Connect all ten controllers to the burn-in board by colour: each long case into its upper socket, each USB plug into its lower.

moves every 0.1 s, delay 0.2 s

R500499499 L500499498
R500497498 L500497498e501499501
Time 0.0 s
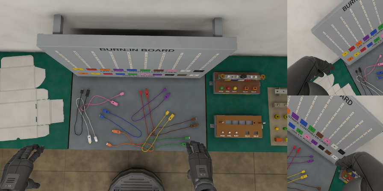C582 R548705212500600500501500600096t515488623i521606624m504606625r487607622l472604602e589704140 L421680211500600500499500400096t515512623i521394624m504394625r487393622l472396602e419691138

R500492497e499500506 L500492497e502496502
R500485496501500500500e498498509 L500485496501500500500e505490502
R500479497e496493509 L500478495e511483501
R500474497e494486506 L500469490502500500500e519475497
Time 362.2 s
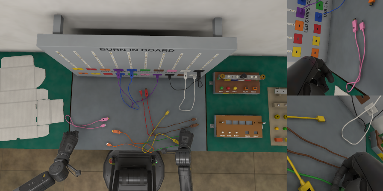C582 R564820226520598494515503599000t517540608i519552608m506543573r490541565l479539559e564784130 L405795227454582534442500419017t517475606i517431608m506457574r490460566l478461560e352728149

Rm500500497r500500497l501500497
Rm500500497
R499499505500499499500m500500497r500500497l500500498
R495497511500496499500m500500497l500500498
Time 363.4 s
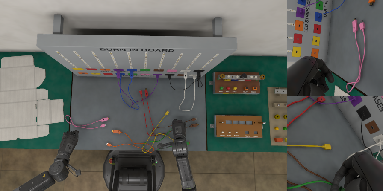C582 R554814242524597500486503599000t517540608i519552608m507544563r490542556l478541551e568785145 L405795227454582534442500419017t517475606i517431608m506457574r490460566l478461560e352728149

R475489519501479499500r500501500
R475489516501479499500
R475489514501479499500
R474489511501478499500
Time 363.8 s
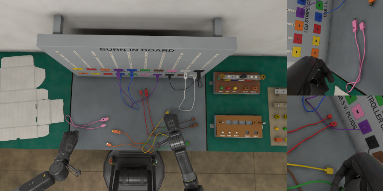C582 R544810250525596508458503591000t517540608i519552608m507545563r490543556l478542551e571783155 L405795227454582534442500419017t517475606i517431608m506457574r490460566l478461560e352728149

R474489510501478499500
R475489508502478499500
R475489507502479500500
R475490506501479500500
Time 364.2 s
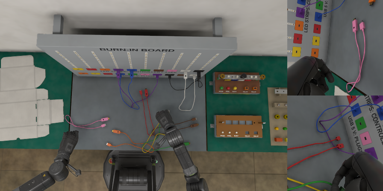C582 R533805255523596517434503575000t517540608i519552608m507545563r490543556l478542551e574781164 L405795227454582533442500419017t517475606i517431608m506457574r490460566l478461560e352728149

R475490505501479500500
R475491504502479499500
R475492503502479500500
R475493501502479500500
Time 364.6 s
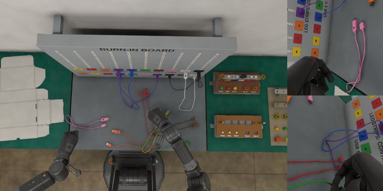C582 R523802257518595525415502553000t517540608i519552608m507545563r490543556l478542551e575778172 L405795227454582533442500419017t517475606i517431608m506457574r490460566l478461560e352728149

R474494500502478500500
R474495499502479500500
R474496498501479501500
R474497497501479501500
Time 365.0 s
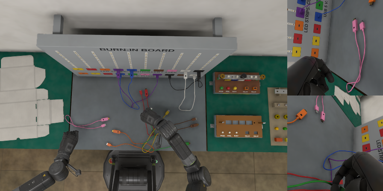C582 R512799258511594532404502526000t517540608i519552608m507545563r490543556l478542551e575776179 L405795227454582533442500419017t517475606i517431608m506457574r490460566l478461560e352728149

R474498496502478501500
R474499496502479500500
R475500495502479501500e487498514
R475500494502479501500
